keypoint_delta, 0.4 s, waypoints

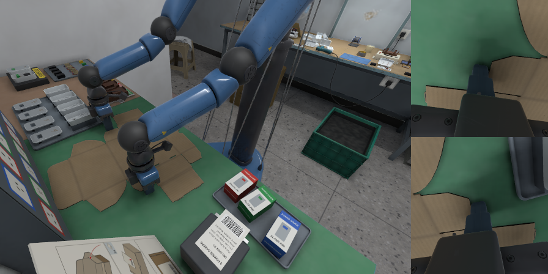R -376 530 614, -1 100 0, -63 -1 78, 0. L -146 530 325, 0 100 0, -62 0 78, 0. Base. Camera 542, 4 67 74, 100 -6 0

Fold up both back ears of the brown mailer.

R504487496501500499501500499 L497487505499501501499501501 B500500500
